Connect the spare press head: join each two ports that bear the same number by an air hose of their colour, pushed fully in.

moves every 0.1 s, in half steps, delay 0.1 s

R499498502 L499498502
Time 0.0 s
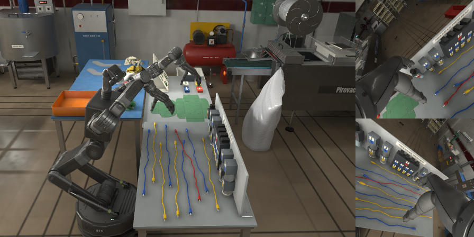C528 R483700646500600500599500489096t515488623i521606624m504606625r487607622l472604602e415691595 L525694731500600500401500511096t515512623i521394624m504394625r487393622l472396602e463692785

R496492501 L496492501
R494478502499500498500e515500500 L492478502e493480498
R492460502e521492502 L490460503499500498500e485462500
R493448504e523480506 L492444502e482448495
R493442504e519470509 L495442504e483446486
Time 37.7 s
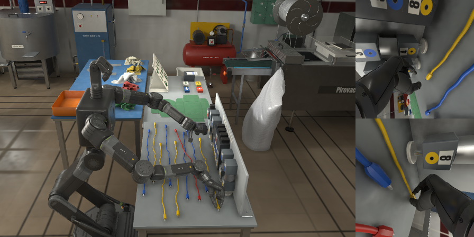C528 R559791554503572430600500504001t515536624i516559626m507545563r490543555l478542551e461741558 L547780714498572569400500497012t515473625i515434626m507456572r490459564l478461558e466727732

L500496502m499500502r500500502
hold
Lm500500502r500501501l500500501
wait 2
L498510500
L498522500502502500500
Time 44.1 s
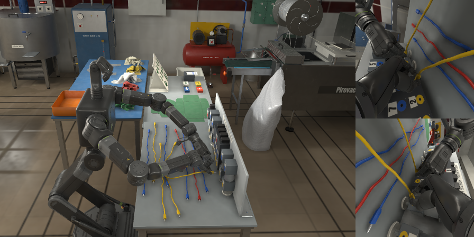C528 R555776605563578502497500600002t517535624i516558626m507545563r490543555l478542551e459733547 L554781633563578503495500600001t517465624i516442626m506455562r490457556l478458551e473721710

R504500502t499515495i503485494 L502502500t504472487i505528487
Ri501484494 L500500502t502480492i503520492m500500499r500499499
Rt503514495 Lt501485494i502515494
Rt505515495m500500501 Lt501485495i503516494
Lm500500501
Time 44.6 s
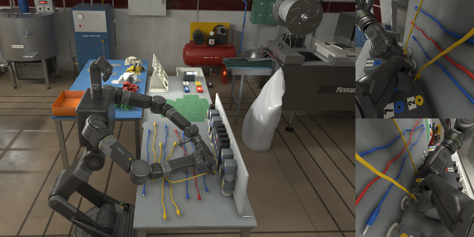C528 R556777605563578502497500600003t513535624i516559626m507545562r490543555l478542551e459734548 L555781633563578503496500600002t518465624i516441626m506455562r490456555l478458551e472722709

hold
hold
hold
R498498502
L496496504
hold
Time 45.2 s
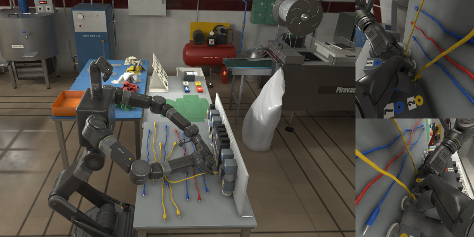C528 R556777605563578502497500600003t515534624i516558626m507545563r490543555l478542551e459734548 L555781633563578503496500600002t518466624i516441626m506455563r490456555l478458550e472722709

hold
Lt500484494r500500501
hold
hold
hold
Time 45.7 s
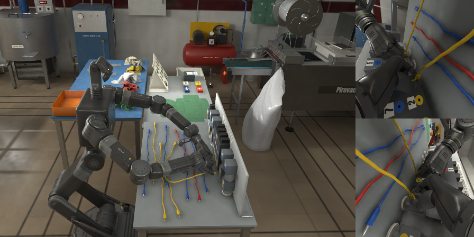C528 R556777606563578502497500600003t515534624i516558626m507545563r490543555l478542551e459734548 L555781633563578503496500600002t517466624i516441626m506455563r490457556l478458551e472722709

hold
hold
hold
R504498500500502494500 L504500500500504494500
R510500500500502492500 L512502499500508490500
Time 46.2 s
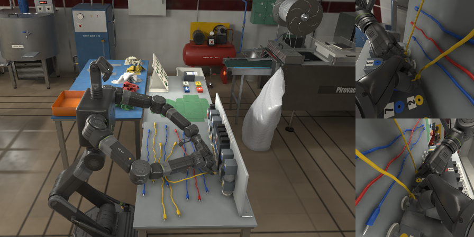C528 R556777605564577502497500600003t515534624i516558626m507545563r490543555l478542551e459734548 L556781633564577502497500600002t517466624i516441626m506455563r490456556l478458551e472723709

R512500501500502494500 L512502501500508492500
R510498502 L510500502
R510496502500500498500 L510496502500500498500
R510496502 L510496502
R512496501500498498500t502517494i503483494 L512496505500502498500
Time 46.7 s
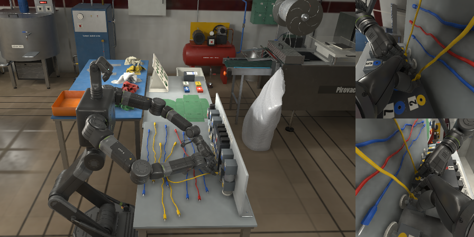C528 R559778606566575502497499600003t516534624i516558626m507545563r490543555l478542551e460735549 L559782633567575500500499600002t517466624i516441626m506455563r490456556l478458551e472725706

R516496499500496498500t502521492i504480492 L516498507500504498500t500483494i502518493
R520496497t501524490i504477490 L520500509500504500500t500479492i503521491
R522498499500498498500t501527488i504473487 L520500511500502500500t500476491i505524490
R514500501t502529487i503470485 L518500511t500473489i505527488
Rt502532485i504467483 Lt501470487i506530485
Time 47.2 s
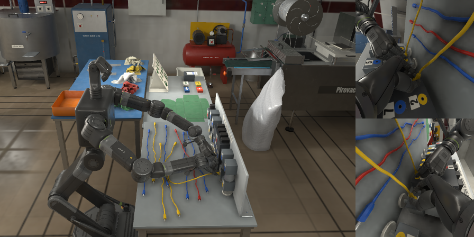C528 R561778605566575504495499600002t517535624i517558626m507545563r490543555l478542551e462735553 L561782633566575498503500600002t518465624i516442626m506455563r490456556l478458551e471727702

Ri506468483 Lt501468485i507533483
R512498499
hold
hold
R510500498
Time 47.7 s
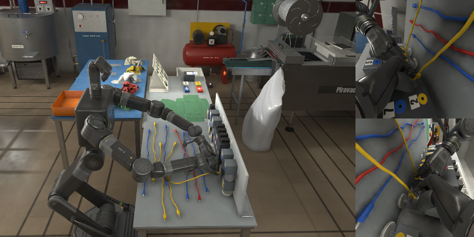C528 R561777606566575505494499600002t517535624i516558626m507545563r490543555l478542551e462735553 L561782633566575498503499600001t518464624i516441626m506455563r490456556l478458551e471727702

R512500499500504500500
R512502499
R514502499 L512500509t500469485i507534482
R516502497
hold
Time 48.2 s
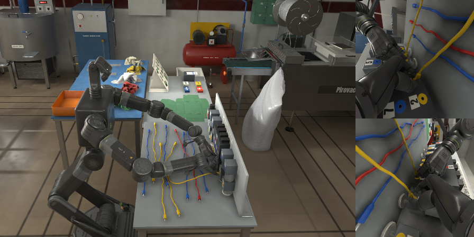C528 R561778606566575504495499600002t517535624i516558626m507545563r490543555l478542551e462735553 L561782633567575498503499600001t518464624i516441626m506455563r490456556l478458551e471727701

hold
R506498498t501525489i505475489e500492494 L506500506t499476490i505526488
R498498500500500500500t500509497i501491497 L500500504t499492497i501509497
R498498500t500499500i500501500 L500500504502500500500t500501500i500499500
Ri500501500 Li500499500
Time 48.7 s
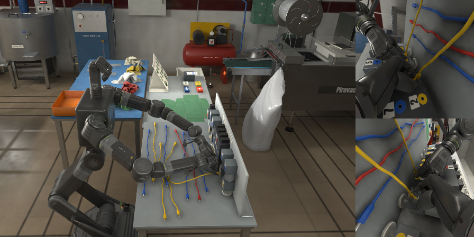C528 R561778606565576504495499600003t517534624i516559626m507546563r490543555l478542551e462734552 L561782633567575499503499600003t517465624i515440626m506455563r490456556l478458551e471727703

Rt500498500i500502500 L500498504500500500500t500502500i500499500
Rt500498500 Lt500502500i500499500
Rt500496500i500504499m500499502r500499501l500499501 L498496502t500505500i500496499m500501502r500501501l500501501
Rt499496500i499504499m500501504r500499502 Lt499504500m500499504r500500503
Rt498498500m500500505r500498506l501498505 Lt498503500m500500505r500501504l500501504
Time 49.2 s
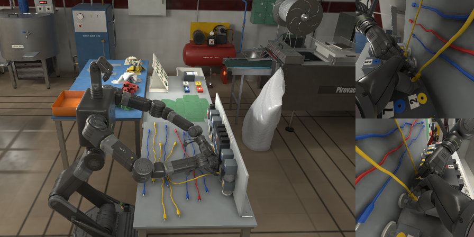C528 R561778605565575504495499600009t517530624i516563625m507545565r490542556l478541551e462734552 L561782633566575499503499600009t517470624i516436625m507455565r490457557l478459551e471727703

Ri500501500m499499507r500499504l501499504 Li499500500m500503505r500504505l501501503
Rm499498506r500498507l500500505 Lm500502506r500502506l501501506
Ri500499500m500499503r500499505l500499504 L496496502t499500500r500500504
Rm500500502r500499505l501499504 Li500501500m500499504r500499503l500501504
Rm500500502r500500502 L496498502r500500502l500500502
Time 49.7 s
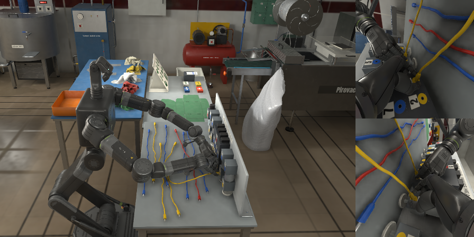C528 R561778605565575504495499600010t515529624i515565625m506544572r490540565l479539559e462734552 L561782633566575499503499600010t515471624i515436626m507457573r490459565l478461558e471727703

L496498502m500500502
Rm500500502
Ll500500501
R488498501 L488498501500496500500
R472502503 L470502501500492500500e505480528
R464504502498502500500 L460504500500490502500t500499500i500502499e506472534
R468502503t501505499i501495499m500500499r500500499l500500499 L464504500498492502500t500494499i501508498m500500499r500500499l501500499e505476524
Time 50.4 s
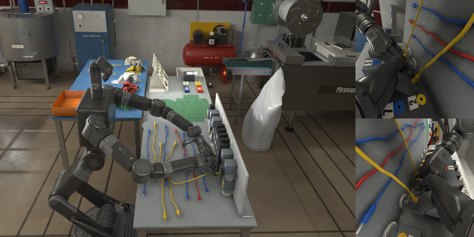C528 R558779605565575504495499600010t515529624i515565625m506544574r490540566l479539559e459735548 L558783633566575501500499600009t515471624i515436626m507457574r490459566l478461560e472723708

R480500503t500501500i500499500m500500501r500500501l500500501 L476502501498494502500t500499500i500502500m499500500r500501500l501500500
R490500502t500503499i500497499m499500500r500501500l500501500 Lt501494499i501506499m500500499r500500499l501500499
Rt501508498i501493498m500500498r500501498l500501498 Lt500501501i500497501m500500501r500500501l500500501
Rt499500500i500499500m499500500r499500500l500500499 L496498502
Rt500503499i500497499m500500499r500500499 Lt500499501i500501501
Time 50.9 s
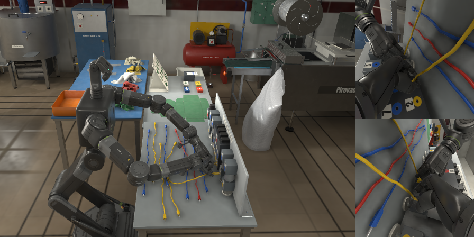C528 R555779605565576503496499600004t516533623i516560624m506544574r490541566l479540559e457735546 L554783633566575503496499600002t515466624i516441624m506457573r490460565l479461559e472722710

Rt499499502i499502502m500500502r500500501l500499502 Lt500496500
Ri500500501r500500501 Lt500494500i500504500
R498496502t500501501 Lt500495500i501505500
Rt500505500i500496500 L498498502t500495500i501505500
Rt500506500 Lt500495500i501505500
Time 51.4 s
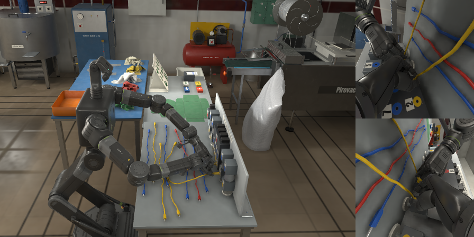C528 R555779605565576503496499600002t515535624i516559625m506543574r490540566l478539560e458735546 L554783633566576503496500600000t515462625i516443626m507457574r490460566l479461560e473721710

Ri500496500 Lt499495500i500506499
Rt500505500i501496500 Lt499493499i500507498
Rt500507499i501495500 Lt499495499i500505499
Rt500508499i501494500 Lt501490497i502510497m500500499r500500499l500500499
Rt500504499i501493499 Lt501484494i503517494m500500497r500500497l500500497
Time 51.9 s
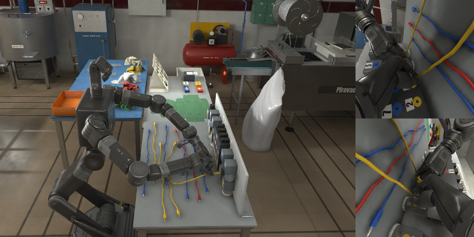C528 R554779605565576503496499600000t515538626i516556626m506543574r490540566l478539560e457735546 L554783633565576503497500600000t515461626i516444627m507457574r490460566l479461560e472722710

Rt500510497i501492497m500500499l501500499 Lt502478491i504522491l501500497
Rt501517494i502485495m500500497r500500497l501501498 Lt501481493i503519493m500500497r500500497
Rt501524491i503480491l501500497 Lt501487496i502513496m500500497r500500497l501499497
Rm500500497r500500497 Lt501488496i502512496m500500497
Rm500500497r500500497l501500497 Lt501485495i502514495m500500497r500500497
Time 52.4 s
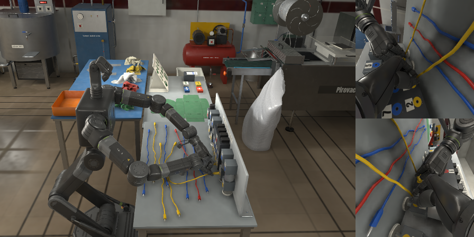C528 R554779605565576503496499600000t515538626i517554626m506544572r490540564l479539558e457735546 L554783633565576503497500600000t515461625i516446626m507457570r490460562l479460557e472722710

R502498504i501481492m500500497r500500497 L502496504t501482494i502515494m500500497r500500497l500500498
R504494502498500500500t500522492m500500497l501500498 L506492506t501480493i503516494m500500497l500500498
R512492503496498498500m500500497r500500497l500500498 L514490509502502500500t501478492i503518493m500500497r499499497l500500498
R526488501494494496500m500500497l500500498 L524490511506504498500t502476491i504520492m500500497l500500498
R534490502492494496500m500500497r500501497l500500498 L532494511508506496500m500499498l500499498
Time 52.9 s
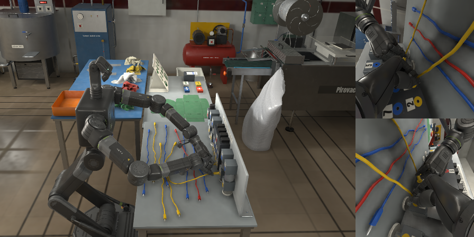C528 R555779605565576503495501600000t515539625i516553626m506544568r490540560l479539555e458734547 L554783633565576503497499600000t517461626i519447626m507457566r490459558l479460553e472722709

R540490500494494496500m500500497l500501498 L539494514508506496500t499482494i499516494r500499499
R540492500496496496500r500501498 L543494514504504496500t500485495i502512495m500499500l500499500
R534498501m500501498r500501498 Lm500500502r500499501l500500501
Rt500516495i503485495r500501499l500501499 Lt500484495i502513496
Rt499512496i502489496m500500501r500501501l500501501 Lt500482494i502514495
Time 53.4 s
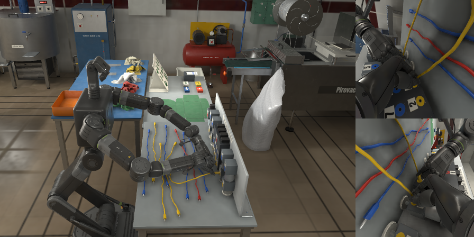C528 R557778605565576503490505599000t517539626i516555626m506544564r490541557l479540552e462734552 L556782633565576503502494600000t516462626i516448626m507456565r490458557l478459552e472724703

R530494501m500500503r500500502l500500502 Lt500481493i502515494
Rm500499504r500500503 Lt500480493i503517494
Rm500500503l501499502 Lt500479493i503518493m500499499
Rm500500502r500500502 Lt501478492i504519492r500500499l500500499
L531498513i502521492m500499498
